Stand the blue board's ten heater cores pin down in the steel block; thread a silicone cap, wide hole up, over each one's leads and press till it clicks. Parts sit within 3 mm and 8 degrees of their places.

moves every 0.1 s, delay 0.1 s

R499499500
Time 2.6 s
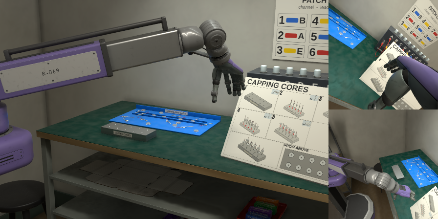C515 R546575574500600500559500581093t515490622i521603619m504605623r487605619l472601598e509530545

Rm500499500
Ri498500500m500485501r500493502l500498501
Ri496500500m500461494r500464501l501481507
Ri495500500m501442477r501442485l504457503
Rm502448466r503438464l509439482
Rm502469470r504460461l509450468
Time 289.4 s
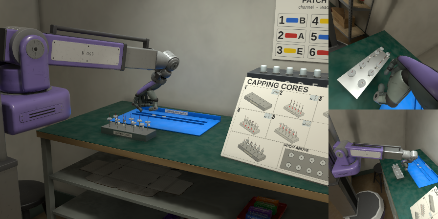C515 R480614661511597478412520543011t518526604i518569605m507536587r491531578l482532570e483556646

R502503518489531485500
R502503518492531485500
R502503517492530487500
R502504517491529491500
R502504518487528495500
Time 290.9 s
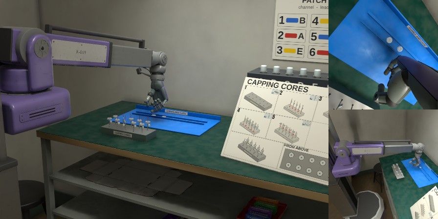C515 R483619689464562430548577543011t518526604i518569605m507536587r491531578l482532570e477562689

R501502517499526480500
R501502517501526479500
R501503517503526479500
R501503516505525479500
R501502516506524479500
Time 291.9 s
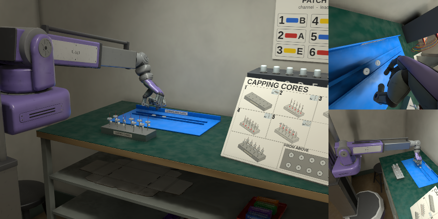C515 R485624710480596479595515474011t518526604i518569605m507536587r491531578l482532570e458566701

R501504515514519482500
R500507512512515485500
R501511507509511490500
R500515503505506495500
R500516501
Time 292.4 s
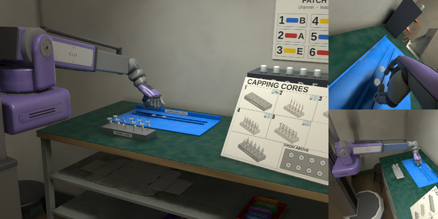C515 R486630717500600500588500453011t518526604i518569605m507536587r491531578l482532570e451573704

R500510500
hold
hold
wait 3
R501498498
hold
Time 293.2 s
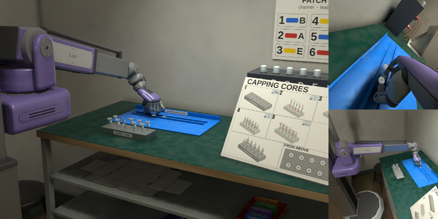C515 R486632717500600500588500453011t518526604i518569605m507536587r491531578l482532570e451576704

hold
hold
R500502498
R500505498501500500500
R501506498
R501504499
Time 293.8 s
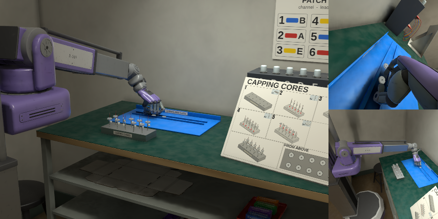C515 R486635717500600500588500453011t518526604i518569605m507536587r491531578l482532570e451578703

hold
R500500499
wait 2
Rt500504500i500498501
Rt500505500i500496500
hold
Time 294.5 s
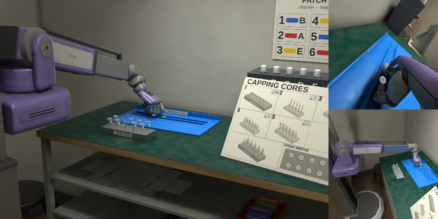C515 R486635716500600500588500453008t518529604i518567605m507536587r491531578l482532570e451578703

Rt500503500i501496500
Ri501496500
Rt500502500i501496500
Rt500498499i500499500
Rt500501498i500498499m500500498r500499498l501500499
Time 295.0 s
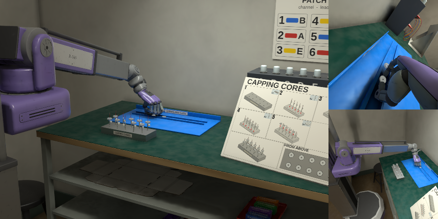C515 R486635716500600500588500453003t518531604i519563605m507536587r491531578l482532570e451578703

Rt500502498m500498496r500499496l501499497
R500498499t500504499i500496499m500498496l502499496
R500497499m500498496r500499496l501499496
R500497499t500503499m500498496r500499496l501500496
R500498499t500504499i500496499m500498496r500499496l501500497
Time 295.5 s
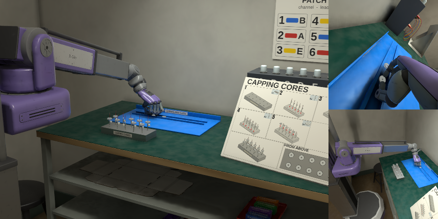C515 R486634717500600500588500453000t518532604i519561604m507533581r492530574l483531565e451577703

Rt500505498i501495498m500499496r500499496l501500497
Rm500499496r500499496l501500497
Rm500499496r500499496l501500497
Rm500499496r500499496l501500497
R501496499m500500496r500499496l500500497
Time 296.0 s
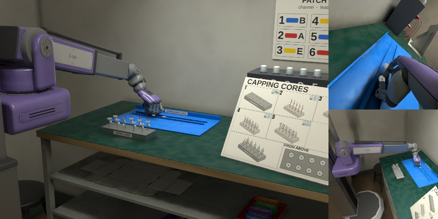C515 R486634717500600500588500453000t518533604i519561604m507531575r492529568l484531560e451577704

R501492499
R499485496500501500500m500500497r500500497
R497479491500502500500
R493477480499505501500i501494497m500501498r500501498
R489479466499509502500
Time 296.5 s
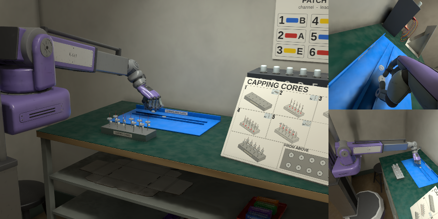C515 R484626713500600500586500449000t518534604i519561605m507532571r492528565l483531557e450570701

R484481453499512502500
R481480444498514503500m500500499r500500498
R479479441497515503500
R479479439497516503500
R479480439497517503500
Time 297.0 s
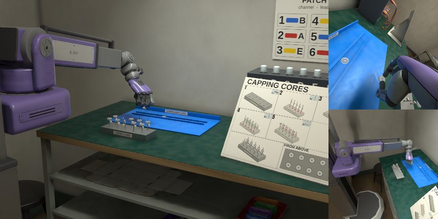C515 R474616684495600498571502429000t518534604i518561605m507532570r492528565l483531557e445560680

R479480439497517504500
R479479440497516504500
R480479440497516504500
R483485448498514503500
R487493460498511502500
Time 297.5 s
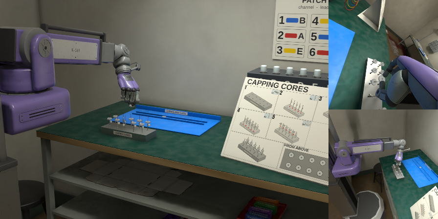C515 R462606654488599497548503412000t518534604i518561605m507532570r492528564l483531557e441551656

R491502475498507502500
R495510488
R499511496
hold
R500501499
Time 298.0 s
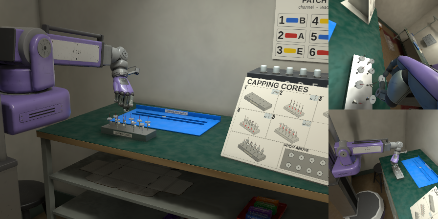C515 R459609648487599496542502409000t518534604i518561605m507532570r492528564l483531557e440554651

hold
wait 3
R500501499
R500503500
R499505500
R499505500
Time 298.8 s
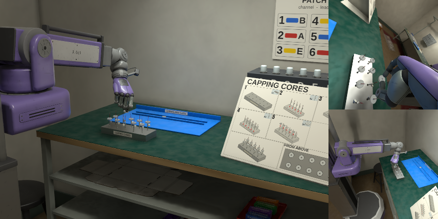C515 R459611648487599496542502409000t518534604i518561605m507532570r492528564l483531557e440555651

R499505500499500500500
R499504500
R500503499
R500503499
R500502499
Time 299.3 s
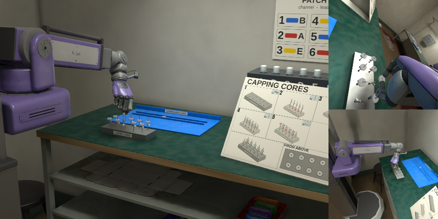C515 R459613648487599495542501409000t518534604i518561605m507532570r492528564l483531557e440557652

R500502499
hold
R500501499
R500502499
R500502499
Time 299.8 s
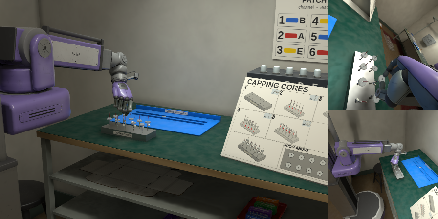C515 R458614648487599495542501409000t518534604i518561605m507532570r492528564l483531557e440558652

R500501499
hold
hold
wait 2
R500504499501500495500
R499509499502500490500
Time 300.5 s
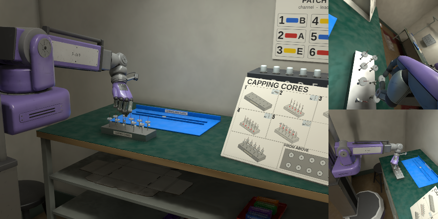C515 R459615648489599496542501409000t518534604i518561605m507532570r492528564l483531557e438559651

R498510499503500489500
R498510499503500489500
R499508499
R500506500501500498500
R501505500
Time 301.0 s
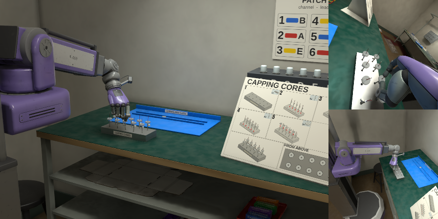C515 R458621648504600499542498409000t518534604i518561605m507532570r492528564l483531557e432564650

R501504500
R501503499
R500502499500500500500
R500500500
R500499500
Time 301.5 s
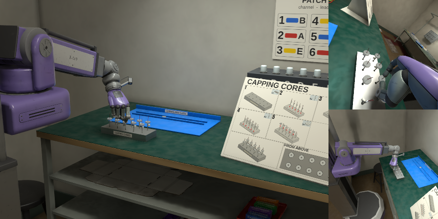C515 R458621648504600499542497409000t518534604i518562605m507532570r492528564l483531557e432565650

hold
hold
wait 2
R501500500
hold
hold
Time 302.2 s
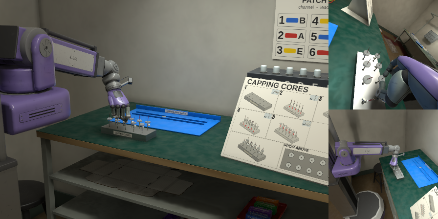C515 R458621648504600499542497409000t518534604i518562605m507532570r492528564l483531557e432565650

hold
Rt500502499i501496498r500500499
R500499499t500500499i500500499r500500499
Rt500499500i500501500r499500500
R500498499r499500500
R501495499t500498501i500502501r500500499
R501491499t500496500i499504501m500501505r500500503l500500503
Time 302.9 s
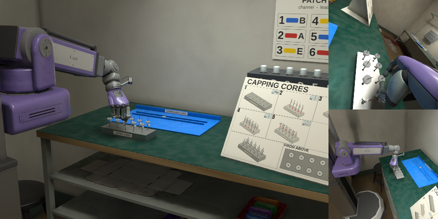C515 R458621648504600499542498409000t518533604i519562604m507532570r492528565l483531557e432564650

R500484499t500494501i499506501m500502509r500501506l500500505
R501478501501499500500l500501510
R505479507503496500500t500497500m499503509
R510484515507491499500m499502508r499502505l500501503
R518496527511483498500m500501503r499502505l500501502
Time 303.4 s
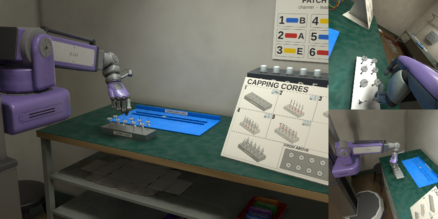C515 R460612651504600503546500411010t518527605i518569606m507535581r492530572l482531565e432555649

R526506539514476497500m500501503r499501503l500501502
R531512547511473497500m500501503r500501503
R533513552507474496500m500501503l500501502
R534514554499478497500l500501502
R534514554492483498500m500500501r500500501l500500503
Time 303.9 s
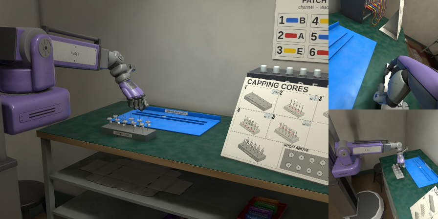C515 R475616674503598520579510439011t518527604i518569606m506536586r491532577l482532568e441560659

R533514554489488499500l500500503
R533514555488492500500l500500501
R532514553491495501500l500500501
R529513547495498500500
R523515536498499500500
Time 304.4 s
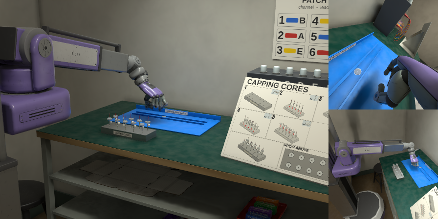C515 R492623702500600501588501452011t518527604i518569606m506536587r491532578l482532570e457568692

R515517524
R508517511
R503516504
R500509499
hold
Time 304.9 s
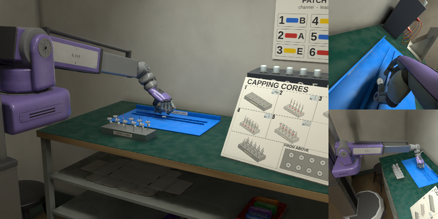C515 R498632711500600500588500453011t518527604i518569606m506536587r491532578l482532570e461576699

R500499498
hold
R500500499
R500503499
R499505499
R499505499
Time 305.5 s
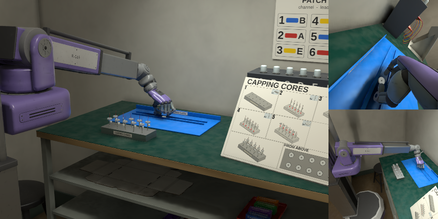C515 R498634711500600500588500453011t518527604i518569606m506536587r491532578l482532570e461577699

R500504499
hold
hold
hold
Rt500504500i500497500
Rt500505500i500496500
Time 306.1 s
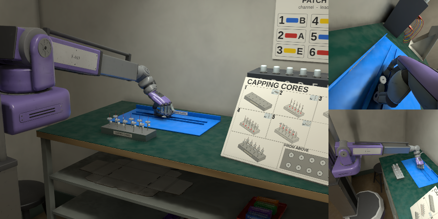C515 R498635711500600500588500453010t518527604i518568605m506536587r491532578l482532570e461578699

hold
Rt500503500i501496500
Ri501496500
hold
Rt500499499i500499500r500500499
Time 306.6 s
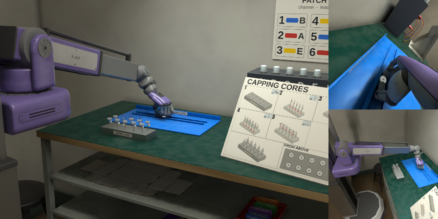C515 R498635711500600500588500453003t518531604i519563604m506536587r491532578l482532570e461578699

Rt500502498i500498499m500499496r500499496l501500497
Rm500498496l502499496
R500499499t500505498i500497499m500498496r500499496
R500498499i500496499m500498496r500499496l501499496
R500497499t500503499m500498496r500499496l501499496
R500497499m500499496r500499496
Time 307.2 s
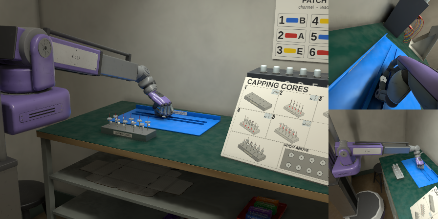C515 R498635711500600500588500453001t518532604i518562604m507534581r492530574l483531565e461578699

Rm500499496r500499496l501500497
Rt501504498i501495498m500499496r500499496
hold
Rt500505498m500499496r500499496l500500498
R500497499
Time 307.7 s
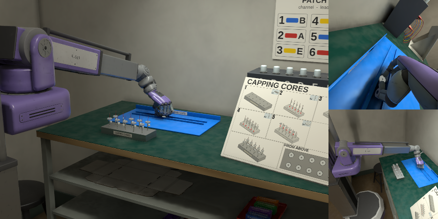C515 R498634711500600500588500453000t519533604i519561604m507532576r492529569l483531561e461577699

R500494499m500500497r500500496l500500497
R499491498
R497488496m500500497r500500497
R491487490
R482485480501499499500m500501498r500500497
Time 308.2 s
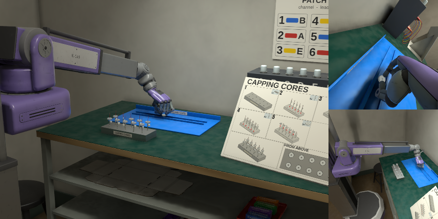C515 R497631710500600500588500453000t518533604i519561604m507532571r492528565l483531557e459573697

R473483470507497498500
R467481463515495496500
R465480458522494495500
R464480456527493495500
R463480455523498497500
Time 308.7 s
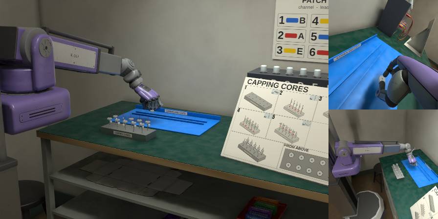C515 R481621694506597525592505460000t518533604i519561604m507533570r492528564l483531557e439565662

R461479454513506499500
R462480455499517501500
R463481455487527501500
R467483460480529501500
R474487468480526500500
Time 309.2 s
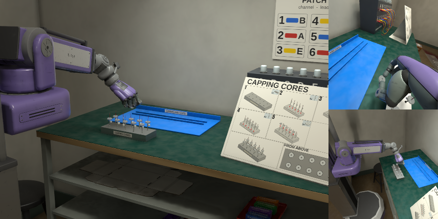C515 R460611670517595528579504438000t518533604i519561604m507533570r492528564l483531557e420557648

R484494478484519500500
R494502489491509500500
R499504496
R500502499498501501500
hold
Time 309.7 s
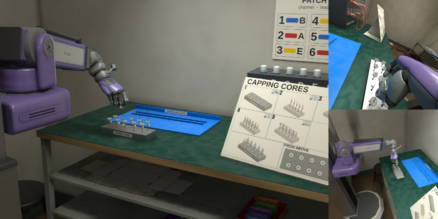C515 R454610661521598506563492423000t518533604i519561604m507533570r492528564l483531557e418558653

hold
hold
R501501500
R501503500
R501504500
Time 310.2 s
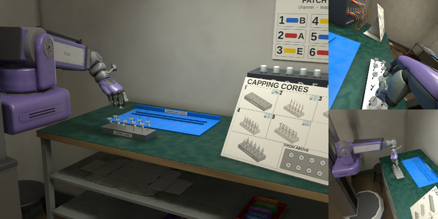C515 R454610661520598505563491423000t518533604i519561604m507533570r492528564l483531557e418559654

R501504500
R502505500
R502505500
R501504500
R501503499
